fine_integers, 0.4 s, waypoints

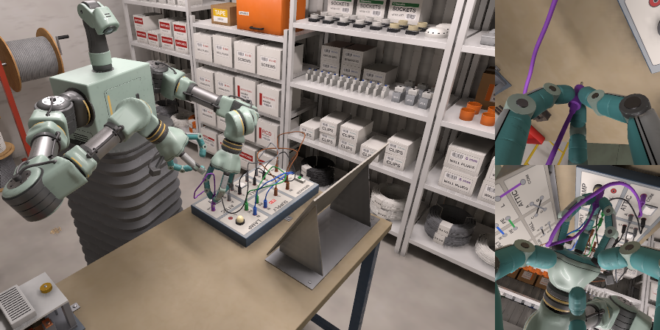R 459 -102 313, 38 52 -76, -81 59 0, 44, tips 0 -30 133, 26 15 132, -26 15 133. L 478 -63 187, -15 -40 -90, 29 85 -43, 7, tips 0 10 146, 11 -6 146, -11 -6 146. Base. Camera 1012 -833 841, -41 76 -50, 88 47 -1
45878,-10226,31338,-11249,22158,4132,4390,0,-3040,13316,2563,1488,13245,-2582,1490,13280,47772,-6277,18680,-4952,-29400,6610,660,0,967,14555,1054,-578,14593,-1083,-564,14580,0,0,0

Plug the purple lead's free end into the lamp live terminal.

42240,-16573,34049,-11242,22163,4127,4402,0,-3032,13317,2529,1467,13263,-2566,1460,13299,47587,435,17417,-5877,-29653,4742,1017,0,-800,13486,-1414,727,12853,1412,661,12876,0,9,4
